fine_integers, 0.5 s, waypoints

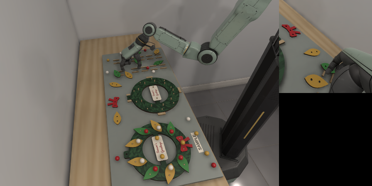R 653 65 921, 2 1 -100, 85 53 2, 54, tips 20 3 149, 20 100 148, 8 53 90, -14 48 80. Base. Camera 310 901 1636, 23 -65 -72, -95 -30 -3
65347,6452,92091,15119,27412,340,5421,1970,304,14881,1973,10018,14806,775,5252,8969,-1379,4843,8020,0,0,0

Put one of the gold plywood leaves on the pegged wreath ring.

65349,6452,92087,15119,27412,340,2967,2195,2220,13019,2275,8605,13069,749,5201,8990,-1382,4843,8009,40,0,-1
